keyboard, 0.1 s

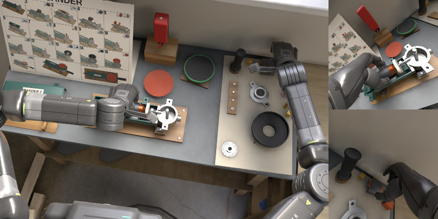R 361 1078 591, 3 98 21, 15 -21 97, 40, tips 15 9 124, 15 84 125, 6 44 74, -10 40 66, -21 39 60. L -97 1050 414, 1 100 -2, -15 -2 -99, 27, tips 15 -26 124, 24 -68 126, 6 -68 125, -10 -43 56, -22 -42 51. Base. Camera 1143, 0 93 36, 100 0 0

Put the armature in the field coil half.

R> x1 L> f2 x15
